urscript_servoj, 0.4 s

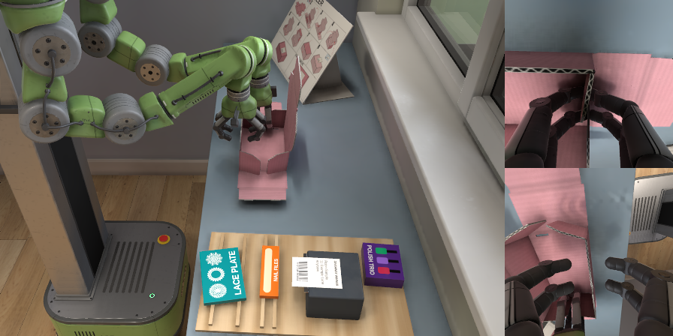R joints -23 -19 77 55 133 142 -24, 450 -4 828, 1 14 -99, -100 9 1, 43, tips 18 -30 130, 18 29 132, -18 31 133, -18 -29 130. L joints -5 -11 58 61 45 -127 -41, 518 158 756, 10 -1 -99, 1 100 -1, 0, tips 17 0 142, 18 -13 143, -18 -6 139, -18 7 139. Torso joints 617. Base. Camera 502 -1107 1623, -1 77 -64, 100 1 0
servoj([-0.4034, -0.3270, 1.3478, 0.9615, 2.3131, 2.4765, -0.4213]) # right
rq_move(167) # right
set_thumb([0.018, -0.030, 0.130]) # right
set_index([0.018, 0.029, 0.132]) # right
set_middle([-0.018, 0.031, 0.133]) # right
set_ring([-0.018, -0.029, 0.130]) # right
servoj([-0.0899, -0.2004, 1.0133, 1.0570, 0.7807, -2.2089, -0.7127]) # left
rq_move(255) # left
set_thumb([0.017, 0.000, 0.142]) # left
set_index([0.018, -0.013, 0.143]) # left
set_middle([-0.018, -0.006, 0.139]) # left
set_ring([-0.018, 0.007, 0.139]) # left
set_torso([0.617])
set_base([0.000, 0.000, 0.0000])

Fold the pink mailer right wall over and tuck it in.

servoj([-0.2479, -0.2930, 1.3599, 0.9447, 2.2444, 2.6152, -0.2314]) # right
rq_move(163) # right
set_thumb([0.018, -0.031, 0.131]) # right
set_index([0.018, 0.030, 0.131]) # right
set_middle([-0.018, 0.032, 0.131]) # right
set_ring([-0.018, -0.031, 0.131]) # right
servoj([-0.0911, -0.1603, 0.9839, 1.0003, 0.7817, -2.2136, -0.7091]) # left
set_thumb([0.018, -0.009, 0.137]) # left
set_index([0.018, 0.002, 0.138]) # left
set_middle([-0.018, 0.008, 0.132]) # left
set_ring([-0.018, -0.007, 0.132]) # left
set_torso([0.616])
